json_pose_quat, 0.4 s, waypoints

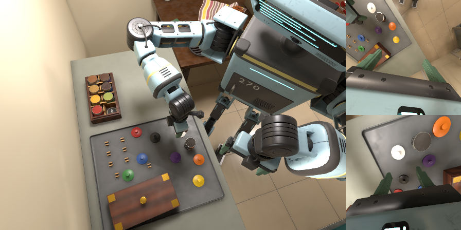R 395 -232 115, 0 -1 -100, 68 74 0, 64. L 480 20 356, 0 0 -100, 0 100 0, 110. Base. Camera 739 -117 946, -42 -17 -89, -51 86 8
{"right": {"position": [0.395, -0.232, 0.115], "rotation": [0.001, 0.362, 0.932, -0.003], "gripper": 0.064}, "left": {"position": [0.480, 0.020, 0.356], "rotation": [0.001, -0.001, 1.000, -0.002], "gripper": 0.110}, "base": [0.000, 0.000, 0.000]}

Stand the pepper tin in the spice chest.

{"right": {"position": [0.399, -0.148, 0.099], "rotation": [0.000, 0.362, 0.932, -0.001]}}
